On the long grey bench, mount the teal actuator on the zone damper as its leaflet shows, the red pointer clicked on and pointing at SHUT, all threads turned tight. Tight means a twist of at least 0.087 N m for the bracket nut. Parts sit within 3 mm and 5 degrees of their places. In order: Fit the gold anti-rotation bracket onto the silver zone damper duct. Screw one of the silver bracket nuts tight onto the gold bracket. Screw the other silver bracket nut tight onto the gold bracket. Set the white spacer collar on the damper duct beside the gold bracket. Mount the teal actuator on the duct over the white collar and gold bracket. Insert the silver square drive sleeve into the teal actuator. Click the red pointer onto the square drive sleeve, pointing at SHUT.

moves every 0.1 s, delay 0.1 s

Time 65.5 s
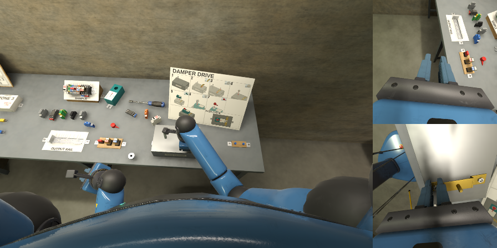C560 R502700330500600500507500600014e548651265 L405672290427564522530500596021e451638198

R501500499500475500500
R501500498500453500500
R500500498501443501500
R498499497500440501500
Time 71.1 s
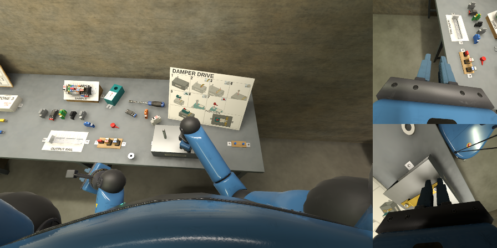C560 R507700329500600500464500407014e549652262 L405672290427564522530500596021e451638198

R499499502500488500486
R500500501
hold
hold
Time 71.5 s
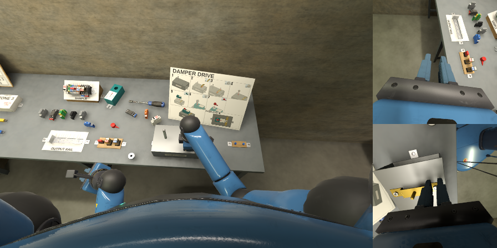C560 R507699329500600500494500400014e549652263 L405672290427564522530501595021e451638197

hold
hold
hold
hold
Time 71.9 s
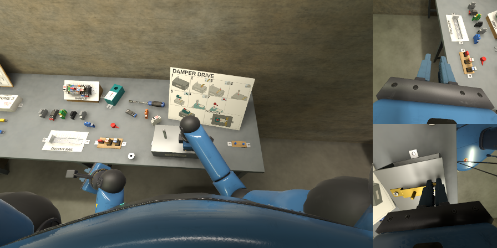C560 R507699330500600500493500400009e549652263 L405672290427564522530500596021e451638198

R499500499500525500500
R499500497500550500500
R498500497500558500500
R497500497500559500500
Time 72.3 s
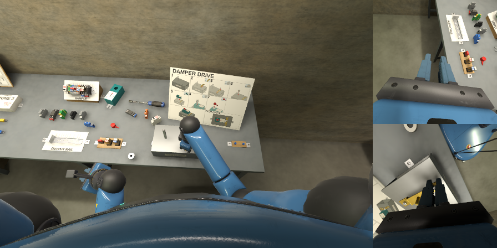C560 R506699329500600500448500415009e549652263 L405672290427564522530500596021e451638198

R497500498500559500500
R496500499500559500500
R496500500500559500500
R496500501500559500500
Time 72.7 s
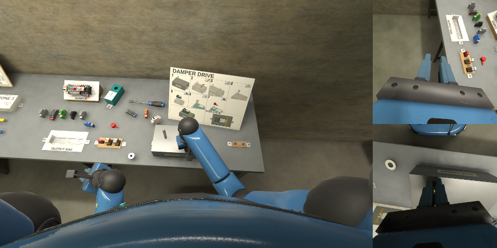C560 R505699328500600500401500488009e549652262 L405672290427564522530500596021e451638198

R496500502500559500500
R497500503500559500500
R497500503500559500500
R498500504500559500500
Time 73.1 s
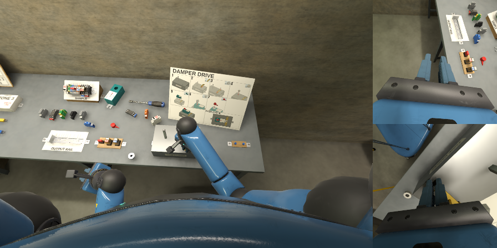C560 R503699328500600500429500570009e549652263 L405672290427564522530500596021e451638198

R499500504500558500500
R500500504500554500510
R500500503500534499505
R501500501500512499500
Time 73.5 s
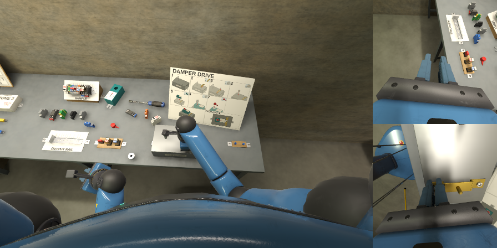C560 R503700330500600500502500600009e548651264 L405672290427564522530500596021e451638198

hold
R501500502501496500500
R500500499500475500500
R500500497500452500500
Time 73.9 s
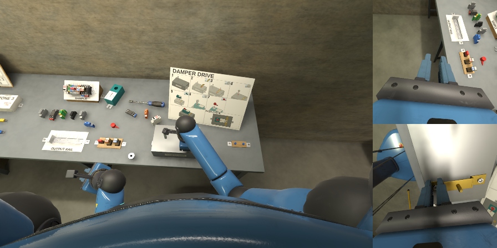C560 R503700330500600500500500600014e548651265 L405672290427564522530500596021e451638198

R500500497500442501500
R499500497500440501500
R498500496500439501500
R498500496499438500500
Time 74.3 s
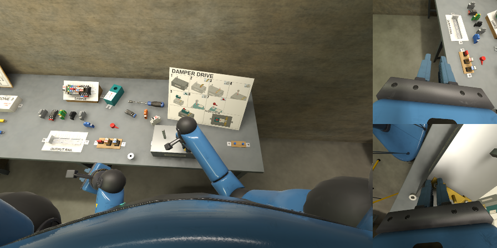C560 R503700329500600501426500568014e548652263 L404671290427564522530501596021e450638197

R499500495499437500500
R502499497500438500500
R505499500500440500500
R505499502499441501500
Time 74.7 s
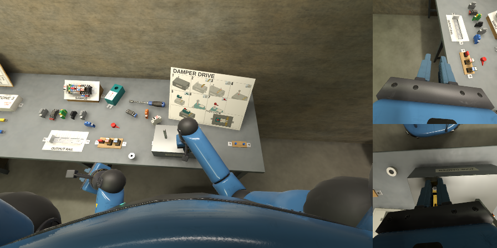C560 R505700328500600501402501481014e550652262 L405672291427564522530500596021e452638198

R504500503499441500500
R503500503500441500500
R501500503500441500500
R500500504501445500500
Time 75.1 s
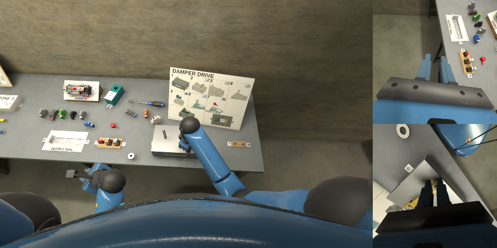C560 R507700328500600500453500412014e549652262 L405672290427564522530501596021e451638197

R500499504501466500500
R500499502500488500486
hold
hold
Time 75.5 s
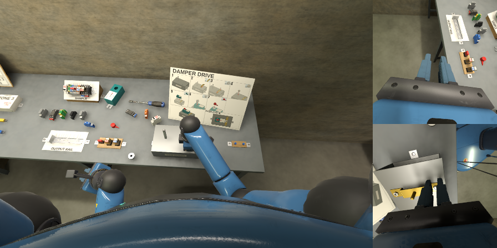C560 R507699330500600500494500400014e549652263 L405672290427564522530500596021e451638198

hold
hold
hold
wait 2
R499500499500525500500
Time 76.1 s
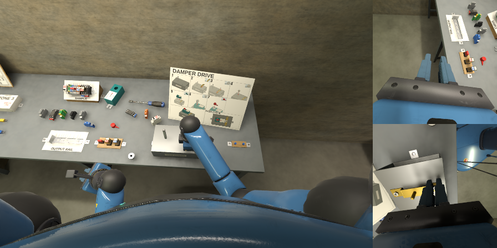C560 R507699330500600500494500400009e549652263 L405672290427564522530500596021e451638198

R498500497500550500500
R497500497500559500500
R497500497500559500500
R496500498500559500500
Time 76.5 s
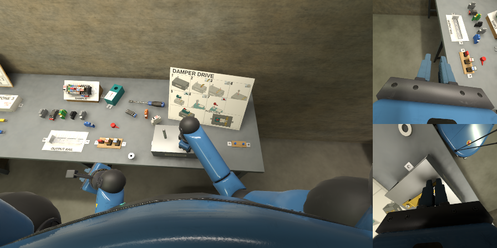C560 R506699329500600500439500421009e549652263 L405672291427564522530500596021e451638198

R496500499500559500500
R496500500500559500500
R496500501501559500500
R496500502501559500500
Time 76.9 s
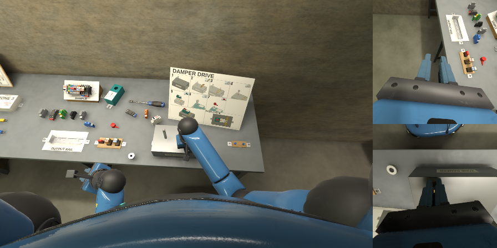C560 R505699328500600500400500499009e549652263 L405672290427564522530500596021e451638198

R497500503500559500500
R497500504500559500500
R498500504500558500500
R499500505501558500500
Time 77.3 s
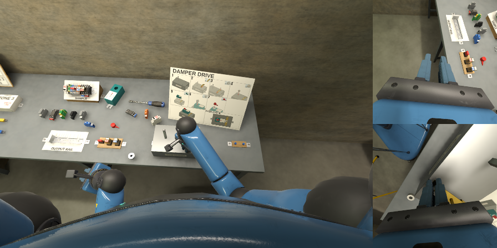C560 R503700329500600500437500578009e548652264 L405672290427564522530500596021e451638198

R500500504501555500510
R501500503500534500505
R501500501500512500500
hold
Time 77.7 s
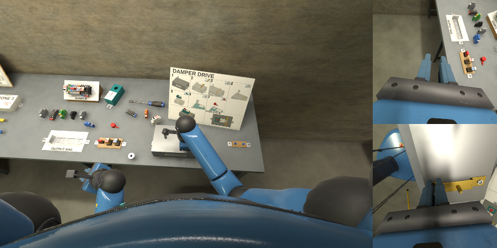C560 R502700330499600500505500600009e548651265 L405672290427564522530500596021e451638198

hold
hold
R500500500500495499500
R501500499500475499500
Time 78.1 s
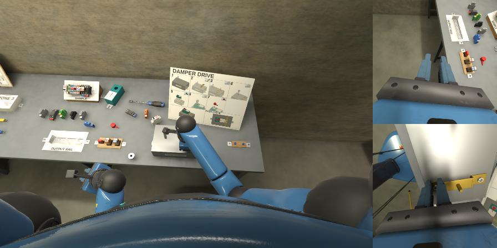C560 R502699330499600500507500600014e548651265 L405672290427564522530500596021e451638198

R501500497500453500500
R500500497500443501500
R500500498500440501500
R500500497500439501500
